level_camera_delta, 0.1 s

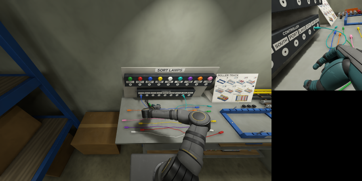R 180 654 539, 0 59 81, 100 -1 1, 16, tips 13 19 104, 13 60 106, 5 37 62. Base. Head 0 42. Camera 741, 0 66 75, 100 0 0

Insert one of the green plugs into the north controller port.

R498503501500497500501t500500500i500500500m500500500 B500500500
